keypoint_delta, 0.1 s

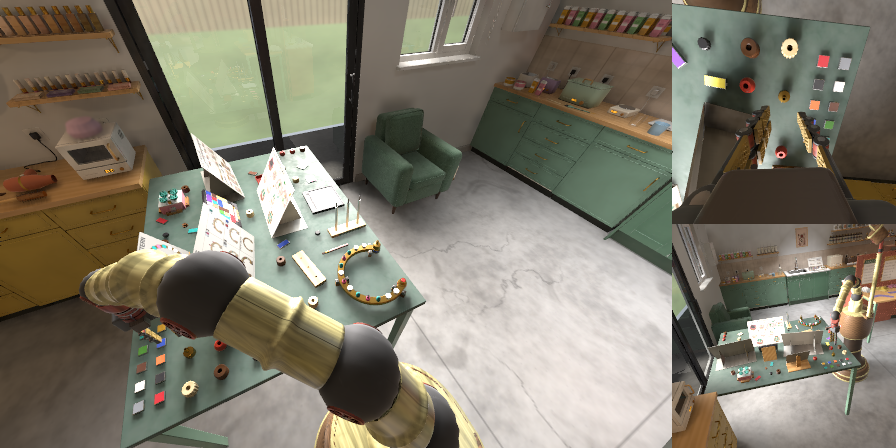R -512 771 285, 0 100 0, -84 0 -54, 44. Base. Camera 949, 0 72 70, 100 -1 0

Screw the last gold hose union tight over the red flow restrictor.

R501555500498500500498500501 B500500500
